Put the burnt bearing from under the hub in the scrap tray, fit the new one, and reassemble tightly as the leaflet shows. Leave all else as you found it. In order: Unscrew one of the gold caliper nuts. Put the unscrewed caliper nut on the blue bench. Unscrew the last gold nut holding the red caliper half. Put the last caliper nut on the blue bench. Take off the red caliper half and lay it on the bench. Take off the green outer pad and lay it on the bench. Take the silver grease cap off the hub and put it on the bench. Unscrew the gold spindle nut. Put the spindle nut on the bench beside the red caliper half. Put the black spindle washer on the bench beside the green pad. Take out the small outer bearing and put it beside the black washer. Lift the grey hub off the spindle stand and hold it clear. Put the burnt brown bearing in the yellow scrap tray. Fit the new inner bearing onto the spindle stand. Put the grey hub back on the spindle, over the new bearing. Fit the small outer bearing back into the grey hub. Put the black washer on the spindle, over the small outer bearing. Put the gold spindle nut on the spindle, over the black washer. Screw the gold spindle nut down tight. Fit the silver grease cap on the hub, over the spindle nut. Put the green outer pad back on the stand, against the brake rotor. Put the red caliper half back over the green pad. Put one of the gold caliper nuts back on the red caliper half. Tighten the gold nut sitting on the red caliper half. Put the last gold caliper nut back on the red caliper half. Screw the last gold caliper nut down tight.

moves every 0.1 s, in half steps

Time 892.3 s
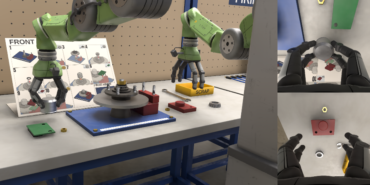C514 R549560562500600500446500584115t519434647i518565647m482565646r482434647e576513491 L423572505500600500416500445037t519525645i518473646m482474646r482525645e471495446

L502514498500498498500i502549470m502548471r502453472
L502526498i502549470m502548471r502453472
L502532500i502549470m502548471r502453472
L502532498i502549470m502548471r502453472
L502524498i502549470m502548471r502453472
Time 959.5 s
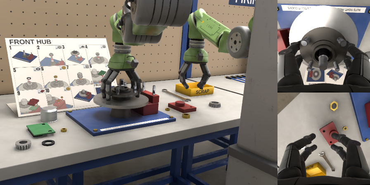C514 R554561556500600500400500494045t518469647i518530647m482530647r482470647e580511483 L484565520500600499417500445102t519560647i518442647m482443647r482557647e499500444

L500392500
L502368502
L502348500
L498366498
R502496498 L489392498
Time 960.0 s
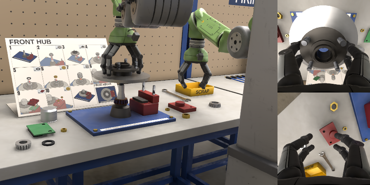C514 R555560555500600500400500494058t518463647i518537647m482536646r482463647e580511483 L484540519500600500416500445102t519560647i518442647m482443647r482557647e499489444

R500484498 L472436476
R493468495 L455456457502500502500
R477458481502498500500 L442466438
R455452469502494500500 L438468431
R430458456500492500500 L436470427
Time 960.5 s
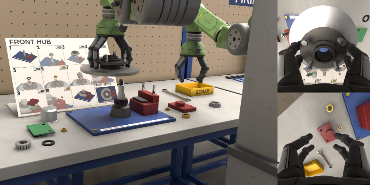C514 R549553553500600500400500492058t518463647i518537647m482537646r482463647e579508482 L473536507500600500416500445102t519560647i518442647m482443647r482557647e497489435

R413466451500490500500 L438470429e487500466
R405472448500490500500 L438470431e487500468
R401474449498490500500 L437470435e485504472
R403474450498490502500 L437472435
R403474448500488502500 L439472435
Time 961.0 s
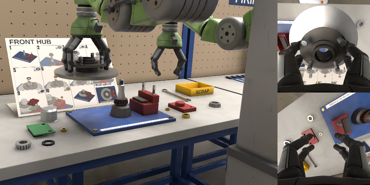C514 R524545540501600500401501483058t518463647i518537647m482537646r482463647e570505482 L456536489501600500416501445102t519560647i518442647m482443647r482557647e494493424

R404472446500488502500 L439470433
R407472448500490502500e450468504 L440468430e485512482
R405472448498490502500e446468506 L440470428e484500486
R407472450498490502500 L443474432
R416476455500490502500 L448476441
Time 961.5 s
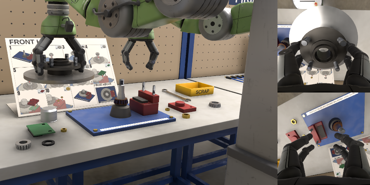C514 R497539527501600500404501474058t518463647i518537647m482537646r482463647e556498482 L440535470501600501416501445102t519560647i518442647m482443647r482557647e492495417

R431484462500492502500 L460476452
R451502473501494504500 L474474466
R473520482499496504500 L486472478
R492526489
R503522495 L504472499
